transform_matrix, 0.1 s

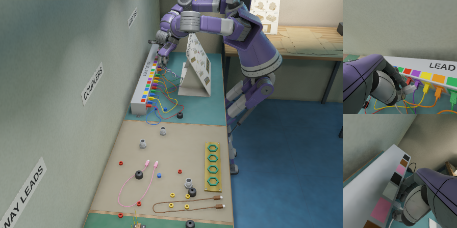R 512 -117 57, -1 0 -100, -1 -100 0, 24, tips 13 28 123, 25 66 124, 9 68 126, -10 40 66. L 468 182 158, 2 2 -100, -64 -77 -3, 0, tips 13 -40 123, 25 -58 126, 8 -53 125, -10 -43 56. Base. Camera 266 1704 966, 8 -79 -60, -99 -10 -1
right matrix: 1.000 -0.008 -0.005 0.512 -0.008 -1.000 -0.003 -0.117 -0.005 0.003 -1.000 0.057; gripper: 0.024; thumb: 0.013 0.028 0.123; index: 0.025 0.066 0.124; middle: 0.009 0.068 0.126; ring: -0.010 0.040 0.066
left matrix: 0.769 -0.639 0.025 0.468 -0.639 -0.769 0.016 0.182 0.009 -0.028 -1.000 0.158; gripper: 0.000; thumb: 0.013 -0.040 0.123; index: 0.025 -0.058 0.126; middle: 0.008 -0.053 0.125; ring: -0.010 -0.043 0.056
base: 0.000 0.000 0.000

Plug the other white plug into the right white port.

right matrix: 1.000 -0.004 -0.004 0.504 -0.004 -1.000 -0.003 -0.118 -0.004 0.003 -1.000 0.077; gripper: 0.025; thumb: 0.014 0.029 0.124; index: 0.024 0.064 0.126; middle: 0.010 0.072 0.127
left matrix: 0.769 -0.639 0.025 0.468 -0.639 -0.769 0.016 0.182 0.009 -0.028 -1.000 0.159; thumb: 0.017 -0.058 0.116; index: 0.021 -0.046 0.122; middle: 0.006 -0.044 0.120
